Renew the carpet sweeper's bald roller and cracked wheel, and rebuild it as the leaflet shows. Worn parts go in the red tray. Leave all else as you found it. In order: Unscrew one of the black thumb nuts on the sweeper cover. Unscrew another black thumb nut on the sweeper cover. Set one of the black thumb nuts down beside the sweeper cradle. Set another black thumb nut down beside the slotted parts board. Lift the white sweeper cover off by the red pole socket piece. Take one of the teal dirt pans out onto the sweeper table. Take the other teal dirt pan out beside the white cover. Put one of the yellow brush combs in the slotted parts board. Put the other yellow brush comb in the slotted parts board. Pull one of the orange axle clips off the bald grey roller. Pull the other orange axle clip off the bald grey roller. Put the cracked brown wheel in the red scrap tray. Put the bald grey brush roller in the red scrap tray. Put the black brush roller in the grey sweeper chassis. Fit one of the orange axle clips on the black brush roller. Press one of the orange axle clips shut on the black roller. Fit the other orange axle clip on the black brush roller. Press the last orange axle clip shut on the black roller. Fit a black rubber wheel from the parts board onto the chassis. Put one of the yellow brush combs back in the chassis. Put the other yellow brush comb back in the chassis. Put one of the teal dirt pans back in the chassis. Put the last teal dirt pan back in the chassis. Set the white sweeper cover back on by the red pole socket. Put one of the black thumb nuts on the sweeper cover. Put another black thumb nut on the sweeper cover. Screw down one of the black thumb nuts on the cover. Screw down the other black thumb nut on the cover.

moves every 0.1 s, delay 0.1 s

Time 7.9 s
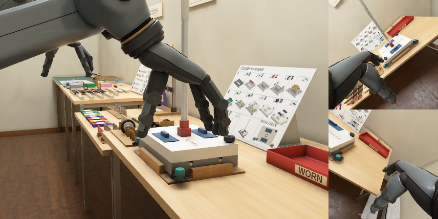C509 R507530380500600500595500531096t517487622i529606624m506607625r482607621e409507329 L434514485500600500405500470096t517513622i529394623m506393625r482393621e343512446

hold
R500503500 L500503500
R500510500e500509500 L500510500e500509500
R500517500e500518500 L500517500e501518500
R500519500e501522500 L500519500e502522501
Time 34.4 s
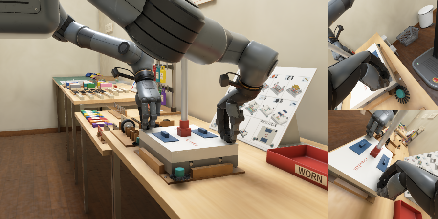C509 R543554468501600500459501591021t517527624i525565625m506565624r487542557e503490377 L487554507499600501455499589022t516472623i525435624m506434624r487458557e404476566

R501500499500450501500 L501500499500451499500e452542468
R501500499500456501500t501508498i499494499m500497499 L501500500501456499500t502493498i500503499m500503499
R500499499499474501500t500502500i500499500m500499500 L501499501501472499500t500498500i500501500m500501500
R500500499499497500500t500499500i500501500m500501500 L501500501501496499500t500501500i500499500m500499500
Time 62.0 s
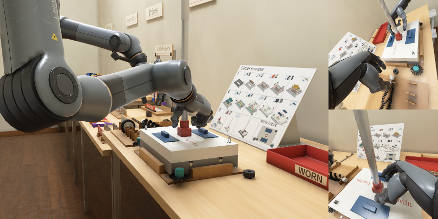C509 R516548482474576559592500539054t516511623i527582624m506582625r487540567e458515367 L490540541500600500410500543038t517480623i526426624m506426624r487460567e384468565

R496511508t501504500i500497500m500497500
R497508505t501506500i500495500m500495500
R499505503t500506500m500495500
R499503502t500505500i500495500m500495500
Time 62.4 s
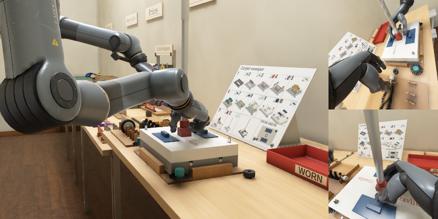C509 R515553485474576559592500539047t517515623i526579624m506579625r487540567e456517370 L490540541500600500410500543038t517480623i526426624m506426624r487460567e384468565

R499501502t500504500i500495500m500494500
Rt500503500i500495500m500494500
R500500500t500503500i500496500m500494500
Rt500504500i500496500m500494500
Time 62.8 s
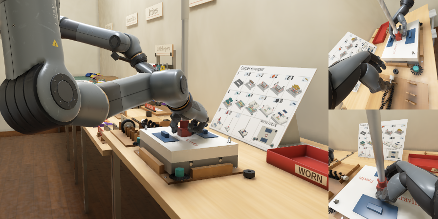C509 R514553486475576559592500539037t517520624i526573624m506572625r487540567e456517371 L490541541500600500410500543038t517480623i526426624m506426624r487460567e384468565

Rt500504500i500496500m500499499
Rt500504500i500496500m500500499
Rt500504500i500496500
Rt500504500i500501500
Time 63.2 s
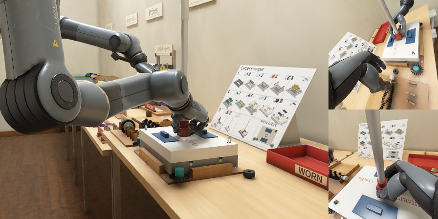C509 R514553486475576559592500539029t517525624i526571625m506571624r487540567e456517371 L490541541500600500410500543038t517480623i526426624m506426624r487460567e384468565

Rt500500499i500499500
Rt501508498i500495499m500496499r500500499
Rt501516496i499490498m500492498r500500497
Rt502522494i499487497m500489497
Rr500500497
R500499500t502522493i499487496m500490496r500500497
R500495500r500500497
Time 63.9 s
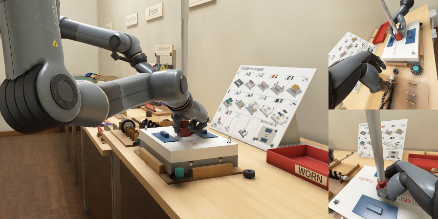C509 R514553486475576559592500539026t517527623i526569625m506569624r487540563e456517371 L490541541500600500410500543038t517480623i526426624m506426624r487460567e384468565

R500491500r500500497
R500487500500500499500m500490497r500500497
R500485500
R500479499i499488497r500501497
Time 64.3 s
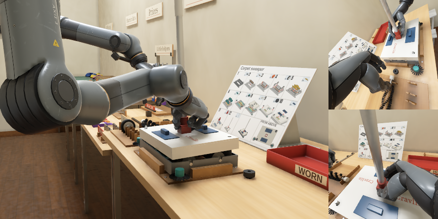C509 R514550486475577559592500539025t516526623i525568624m506569624r487541560e456517371 L490541541500600500410500543038t517480623i526426624m506426624r487460567e384468565

R501472499
R503469496
R506470491t504522493r500501499
R515479479e512489481
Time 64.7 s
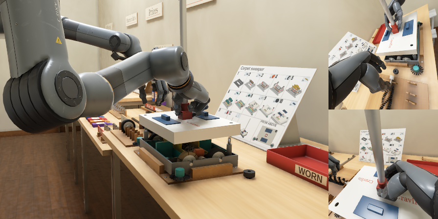C509 R516537484475577559592499539025t515527623i525568624m506569625r487542557e459516369 L490541541500600500410500543038t517480623i526426624m506426624r487460567e384468565

R523490466e512484472
R529496458e511481468
R530499457e510479468
R530500457e510476469
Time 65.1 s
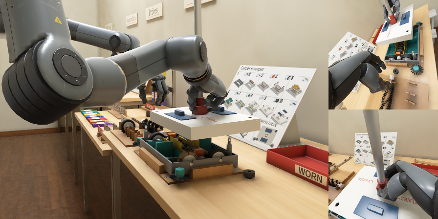C509 R527535468475577559592500539025t516527623i525568624m506569624r486542557e464508357 L490541541500600500410500543038t517480623i526426624m506426624r487460567e384468565

R529500457500501500500e510475471
R529499457
R530499457
R530499458
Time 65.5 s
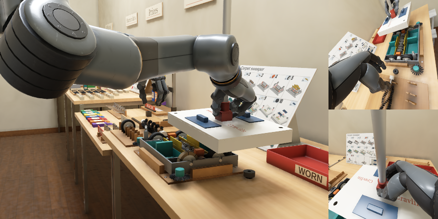C509 R540535450475576560592500539025t516527623i525568624m506569625r486542557e469497345 L490541541500600500410500543038t517480623i526426624m506426624r487460567e384468565

R530499457t505522493m500489496r500501500
R530499457
R530499457
R530500457
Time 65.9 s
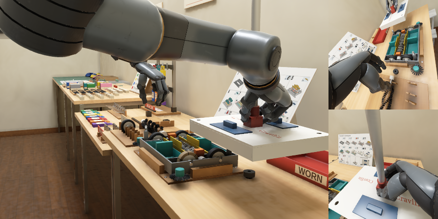C509 R554536431476577559592499539025t517527623i525569625m506568624r486543557e473486338 L490541541500600500410500543038t517480623i526426624m506426624r487460567e384468565

R528503459500500501500
R524514465
R518526473
R510536484
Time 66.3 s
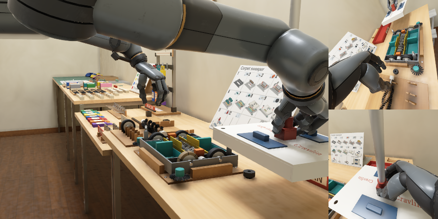C509 R565542416475576560592500539025t517527623i525569625m506568624r486543557e476486340 L490540541500600500410500543038t517480623i526426624m506426624r487460567e384468565

R504539494
R500539499
R500536500
R499526500
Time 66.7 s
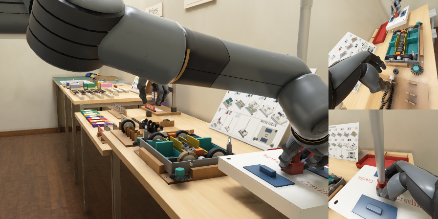C509 R566559415475576560592500539025t517527623i525569625m506568624r486543557e477494347 L490541541500600500410500543038t517480623i526426624m506426624r487460567e384468565

R499515500
R500509499
R500508500t502517496i499491498m500492497
Rt501506499i500497499m500497499
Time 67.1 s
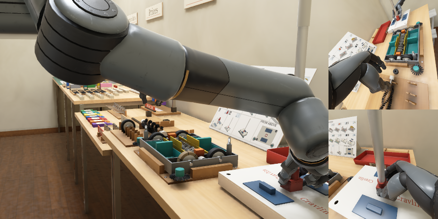C509 R566565415475576560592500539026t517526623i525569625m506568624r486543557e478497350 L490541541500600500410500543038t517480623i526426624m506426624r487460567e384468565

Rt500499500i500501500m500501500
Rt500499500
Rt500499500i500502500m500502500
R499500499t500498500i500502500m500502500
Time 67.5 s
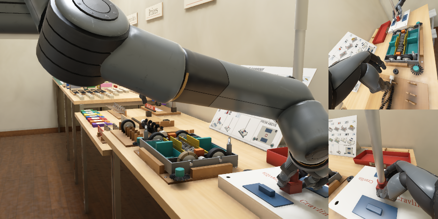C509 R566565415475576559592500539030t517524624i526570625m506570625r486543557e478497350 L490541541500600500410500543038t517480623i526426624m506426624r487460567e384468565

Rt500494500i501506500m500506500r500499501
Rt500489500i501510500m500510500r500499505
Rt500491500i501507500m500508500
R500500500500499500500r500499505
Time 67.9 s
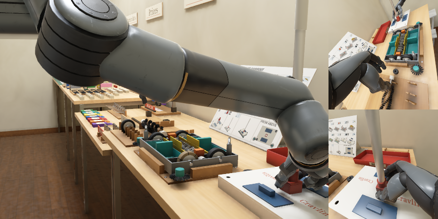C509 R566565415475576559592500538047t517515624i526579625m506579625r487542560e477497350 L490541541500600500410500543038t517480623i526426624m506426624r487460567e384468565

Ri500501500r500499505
R501498499
R503491493r500499503
R505482485r500499502
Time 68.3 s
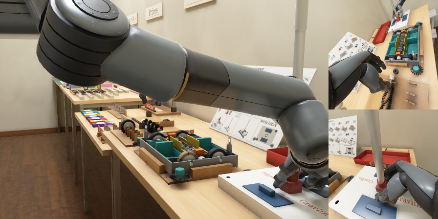C509 R567564414475577559592500539050t517513624i527580625m506580625r487541565e478496349 L490541541500600500410500543038t517480623i526426624m506426624r487460567e384468565

R507473478
R505469474
R490474471
R472482470
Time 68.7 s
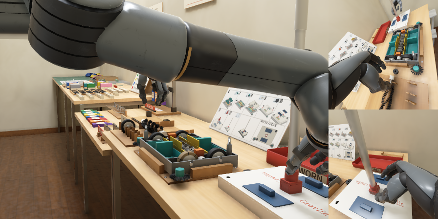C509 R567552403475577559592500539050t517513624i527580625m506580625r487540567e475490342 L490541541500600500410500543038t517480623i526426624m506426624r487460567e384468565

R459489474e464481471
R455493481500498499500
R462495494497491496500
R473495506494483492500
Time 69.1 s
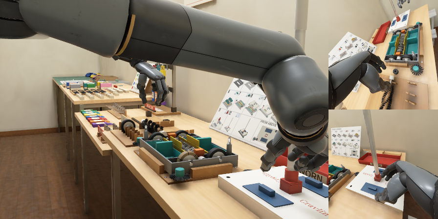C509 R550548394475579556590498544050t517513624i527580625m506580625r487540567e461483332 L490540541500600500410500543038t517480623i526426624m506426624r487460567e384468565

R481496516493477489500
R483497521492475488500
R483495525492475487500
R482495526491476487500
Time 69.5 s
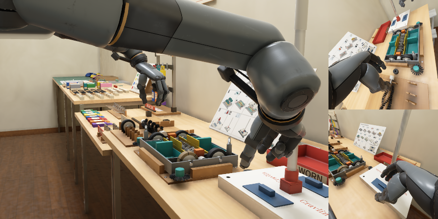C509 R542547402474589537568490573050t517513624i527580625m506580625r487540567e462482331 L490541541500600500410500543038t517480623i526426624m506426624r487460567e384468565

R482495526491476487500
R483495527492476487500
R483496527492476488500
R483496527491476488500e515495503
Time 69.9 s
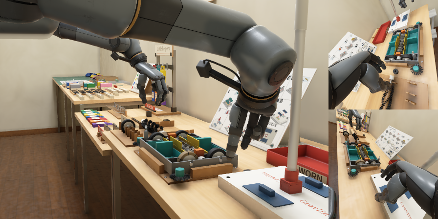C509 R534545413483597517535490593050t517513624i527580625m506580625r487540567e466480332 L490540541500600500410500543038t517480623i526426624m506426624r487460567e384468565

R483496527491476487500e516495504
R482497528492476487500t500503500i500497500m500497500
R481497532494480491500t500509500i499492500m500491500
R479498537497484494500t500512500i499488500m500488500
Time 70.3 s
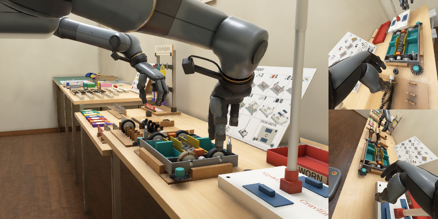C509 R526544425497600501500499600044t517516624i526577625m506577625r487540567e473480335 L490540541500600500410500543038t517480623i526426624m506426624r487460567e384467565

R478499542499488497500t500503500i500499500m500499500
R477500546500490499500t501507499i500497499m500497499r500500498
R477500548500491500500t500502500i500497500m500497500r500500501
R477500548500491501500t500503500r500500501
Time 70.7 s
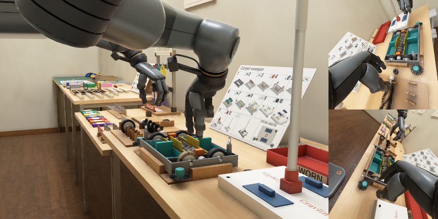C509 R516544444500600500483500599030t517524623i526571624m506571624r487540566e479488344 L490540541500600500410500543038t517480623i526426624m506426624r487460567e384467565

R477501548500491500500t500499500i500501500m500500501r500500501
R478501548501491500500t500506499i500498499m500498499r500500499
R477500548501491500500t500501500i500499500m500499500r500500499
R477501547500492500500t500503500i500497500m500497499
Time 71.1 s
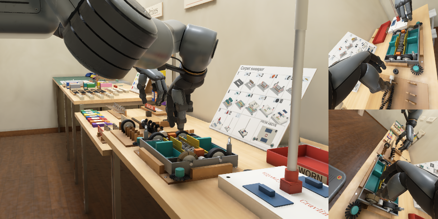C509 R507544462500600500471500596025t517527623i526569624m506568624r487540566e485495355 L490540541500600500410500543038t517480623i526426624m506426624r487460567e384467565

R480509541500492500500t500506499i500496500m500496499r500501498
R484516534501493500500t500499500i500500501m500501500r500500501
R491521520501496500500i500501500m500501500r500500501
R496521508m500502501
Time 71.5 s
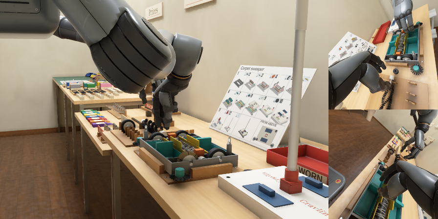C509 R499549479500600500461500592021t517529623i525567625m506566624r487540566e490501370 L490541541500600500410500543038t517480623i526426624m506426624r487460567e384467565

R499514501
R499507499
hold
hold
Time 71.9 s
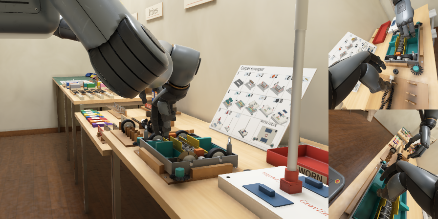C509 R498554480500600500460500592025t517526623i525567624m506568625r487540567e489503373 L490540541500600500410500543038t517480623i526426624m506426624r487460567e384467565

hold
R502507501
R502515501500501500500
R501517501
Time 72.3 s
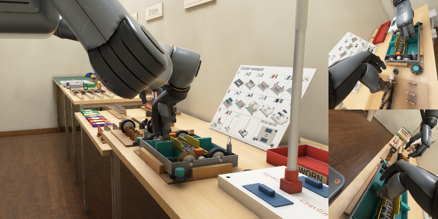C509 R499558480500600500461500592025t517526623i525568624m506568625r487540567e488504373 L490541541500600500410500543038t517480623i526426624m506426624r487460567e384467565

R500514501t500502500i500498500m500497500
R500510500t500505500i500496500m500495500
R500506500m500495500
R500504500i500496500m500494499
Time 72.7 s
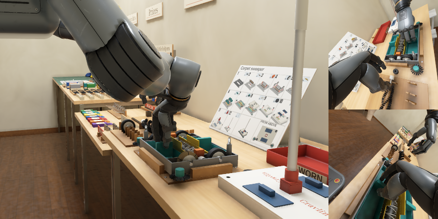C509 R499562480500600500461500592018t517530623i525564624m506563625r487540567e487505374 L490541541500600500410500543038t517480623i526426624m506426624r487460567e384467565

Rt500503500i500496500m500494499
Rt500503500i500496500m500495500
Rt500503500i500496500m500501500
Rt500503500i500496500
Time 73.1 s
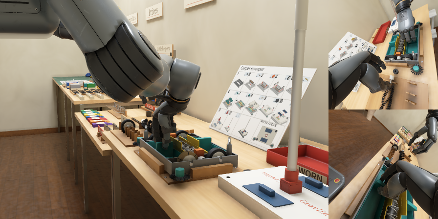C509 R499563481500600500461500592011t517533623i525560625m506560625r487540567e487505374 L490541541500600500410500543038t517480623i526426624m506426624r487460567e384467565

Rt500501500i500499500
Rt500506498i500497499m500495499r500500499
Rt501513495i499493497m500491497r500500497
Rt502519493i499490496m500489496
Ri499490496r500500497
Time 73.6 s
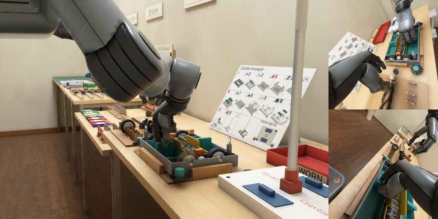C509 R499563480500600500461500592007t517535623i525559624m506559624r487540565e487505374 L490541541500600500410500543038t517480623i526426624m506426624r487460567e384467565

R500499499m500490496r500500497
R500492499r500500497
R500485499r500500497
R501481500r500500497
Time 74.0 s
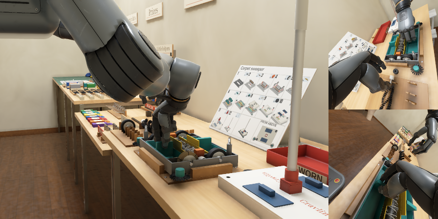C509 R499561480500600500461500592007t517535623i525559624m506558624r487540561e488504374 L490541541500600500410500543038t517480623i526426624m506426624r487460567e384467565

R500478500
R500470500r500501498
R501462497
R504466483e503491484
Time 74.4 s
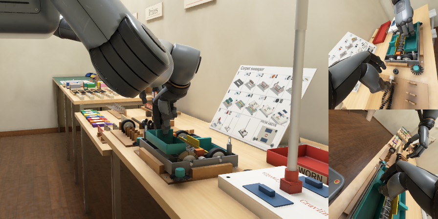C509 R499549480500600500461500592007t517535623i525558624m506558624r487541558e491501372 L490541541500600500410500543038t517480623i526426624m506426624r487460567e384467565

R507476467r500501499
R509488456
R511496450 L500499499
R511500449
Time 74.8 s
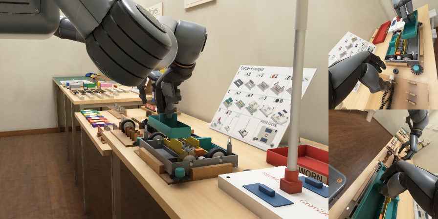C509 R502540468500600500461500592007t517535623i525558624m506558624r487542557e489497362 L490541541500600500410500543038t517480623i526426624m506426624r487460567e384468565

R511500450
R511500451
R511500450499501500500
R511500450
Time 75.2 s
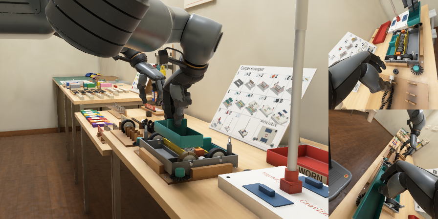C509 R508540444500600501462500592007t517535623i525558624m506558624r487542557e480484341 L490540541500600500410500543038t517480623i526426624m506426624r487460567e384468565

R511500450
R511500450e482474479
R511500450
R512500450
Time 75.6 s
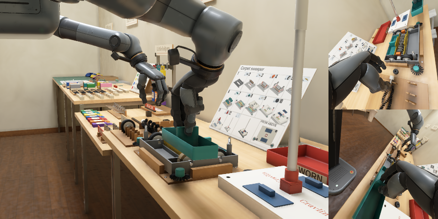C509 R513540422501600500462500593007t517535623i525558624m506558624r487542557e472471331 L490540541500600500410500543038t517480623i526426624m506426624r487460567e384468565

R511502452
R510510457
R508519466
R505529481
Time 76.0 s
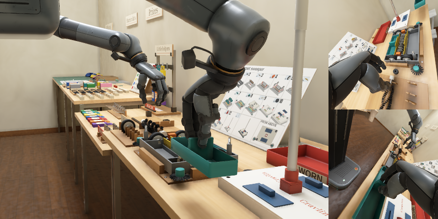C509 R518543402501600500463500593007t517535623i525558624m506558624r487542557e467466327 L490540541500600500410500543038t517480623i526426624m506426624r487460567e384468565

R501536493
R500537500499500500500
R500536501
R500529500
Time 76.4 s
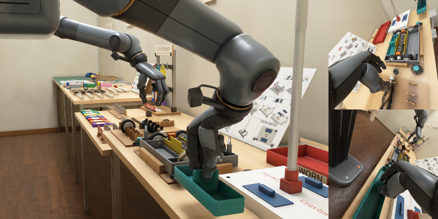C509 R519559399500600500462500593007t517535623i525558624m506558624r487542557e467476330 L490540541500600500410500543038t517480623i526426624m506426624r487460567e384468565

R500521500
R499514500
R500509500t502514496i499494498m500493497r500501499
Rt501505499i500498500m500497499r500501500
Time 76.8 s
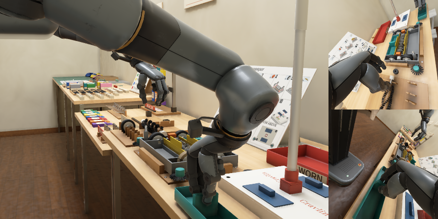C509 R519567399500600500462500593007t517535623i525558624m506558624r487542557e467479332 L490540541500600500410500543038t517480623i526426624m506426624r487460567e384468565

R500501500t500499500i500501500m500501500r500499500
Rt500499500i500501500r500499501
Rt500498500i500502500m500502500
Rt500498500i500502500m500503500
Rt500494500i501506500m500508500r500500501
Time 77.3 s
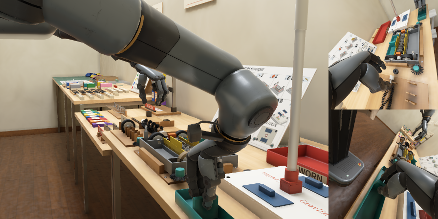C509 R519568399500600499463501593011t517532623i525561624m506560625r487542557e467480332 L490540541500600500410500543038t517480623i526426624m506426624r487460567e384468565

Rt500494500i501506500m500508500r500499505
Rr500499505
R500498500i500503500m500502500r500499506
R500487500t500499500r500499505
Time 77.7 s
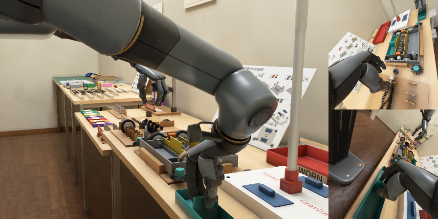C509 R519568399500600499463501593024t517527623i525567624m506568625r487541562e467480332 L490540541500600500410500543038t517480623i526426624m506426624r487460567e384468565

R500473501
R500461506r500500502
R501456513
R503468529e512493502
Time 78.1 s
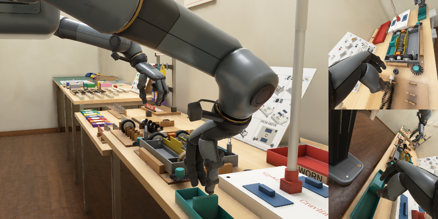C509 R519555400501600499463501593025t517526623i525568624m506568625r487540566e467472329 L490540541500600500410500543038t517480623i526426624m506426624r487460567e384468565

R505485545e521511513
R507495553
R507497554
R506497553
